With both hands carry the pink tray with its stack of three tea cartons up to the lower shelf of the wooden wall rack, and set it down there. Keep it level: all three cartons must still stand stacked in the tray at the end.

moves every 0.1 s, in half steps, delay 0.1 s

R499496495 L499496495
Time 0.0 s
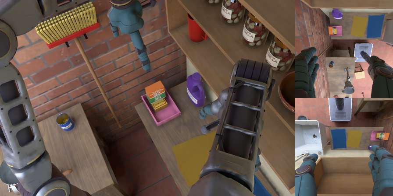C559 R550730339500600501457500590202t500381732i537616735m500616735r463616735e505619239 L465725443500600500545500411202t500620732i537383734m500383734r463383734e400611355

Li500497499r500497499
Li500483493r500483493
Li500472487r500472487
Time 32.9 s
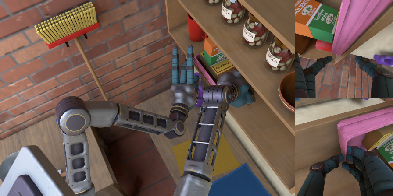C559 R586780421551567554461462584005t500485732i537509732m500519735r463503730e501732270 L527794455531512594526594480089t500560732i537336706m500443735r463335706e413715360

R472472481t500484500i500516502m500512499r500520503 L455494474
R454456473t500482501i500520502m500515500r500524504 L444492469
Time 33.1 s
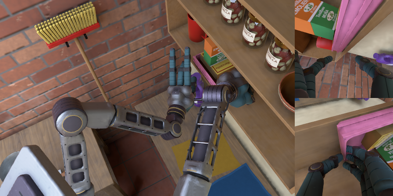C559 R585779420551567554461462584015t500480731i537515733m500523735r463511731e500731269 L523794453531512594526594480089t500560732i537336707m500443735r463336706e410714358

R437442465t500482500i500520501m500516500r500523502 L437494465
R422438459t500486500i500515500m500512500r500518501 L431496464
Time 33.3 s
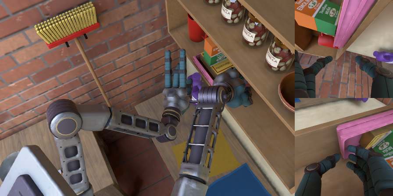C559 R580775418551566555461461583036t500469732i537528734m500533735r463526734e498728266 L517794450531512594526594480089t500560732i537336707m500443735r463336706e407712355

R414442454i500509500m500506500 L432496467
R407454450m500501500 L435496469
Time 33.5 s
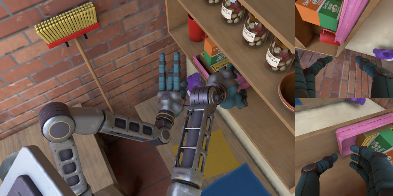C559 R571769414551566555461461583052t500460732i537537734m500541735r463537734e494722261 L510794446532512594526594480089t500560732i537336707m500443735r463336706e402709351

R403464448 L441496470
R401476448 L449496472
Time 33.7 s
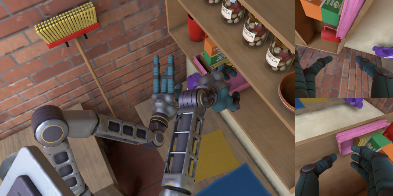C559 R562765409551566555461461583055t500458732i537539734m500541735r463540734e489717255 L504794444532512594526594480089t500560732i537336707m500443735r463336706e397707347

R402482449 L458496477
R417490456 L468496483
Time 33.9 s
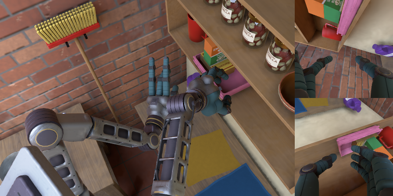C559 R552763404551566555461461583055t500458732i537540734m500541735r463540734e484712249 L499794441532512594526594480089t500560732i537336707m500443735r463336706e393706344

R437496465 L479496488
R466498480 L491498492
